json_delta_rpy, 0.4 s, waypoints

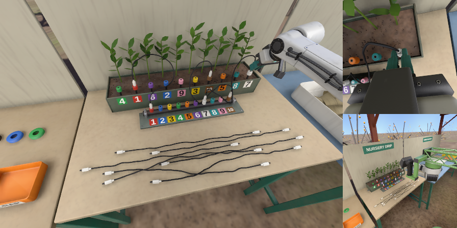R 1028 -327 162, 58 -1 -81, -1 -100 0, 11. Base. Head -12 50. Camera 518 179 536, 63 -13 -77, -21 -98 0

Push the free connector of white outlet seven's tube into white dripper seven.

{"arm": {"position": {"x": -1.0, "y": 0.0, "z": -15.6}, "rotation": {"roll": 0.1, "pitch": 0.3, "yaw": 0.0}, "grip": 0.00}, "base": {"forward": 0.1, "left": 0.0, "turn_left": 0.0}}
